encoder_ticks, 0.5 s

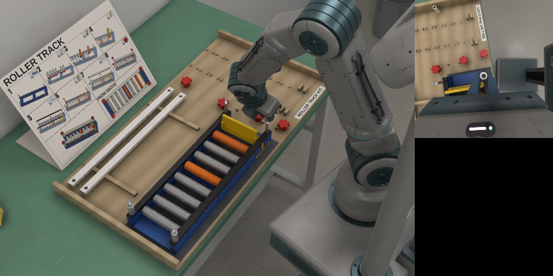R joints -51 18 -40 137 -25 35 118, 392 -12 959, 4 -43 -90, -99 -10 0, 15. Torso joints 538. Base. Camera -303 790 2088, 50 -42 -76, -68 -73 -4
1472,2253,1595,3603,1759,2447,3386,15,538,0,0,2048

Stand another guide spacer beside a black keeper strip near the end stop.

1502,2344,1620,3617,1785,2346,3394,0,538,0,0,2048
